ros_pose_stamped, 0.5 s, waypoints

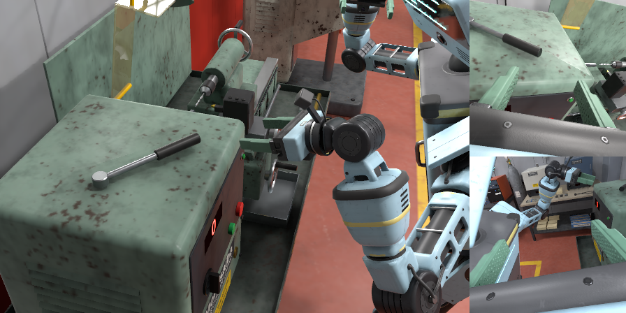R 313 -122 1398, -11 99 -13, 99 12 4, 110. L 475 410 1326, 89 -30 -34, -32 -95 1, 74. Camera 317 1193 1874, 20 -77 -60, -96 -27 2
right_pose: {position: {x: 0.3128, y: -0.1218, z: 1.3977}, orientation: {x: -0.490, y: -0.571, z: -0.450, w: 0.481}}
right_gripper: {position: 0.1100}
left_pose: {position: {x: 0.4748, y: 0.4097, z: 1.3264}, orientation: {x: 0.809, y: -0.128, z: 0.566, w: 0.097}}
left_gripper: {position: 0.0742}

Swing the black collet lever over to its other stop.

right_pose: {position: {x: 0.3128, y: -0.1220, z: 1.3979}, orientation: {x: -0.490, y: -0.571, z: -0.449, w: 0.482}}
left_pose: {position: {x: 0.5856, y: 0.4119, z: 1.3175}, orientation: {x: 0.885, y: 0.014, z: 0.465, w: 0.024}}
left_gripper: {position: 0.0662}
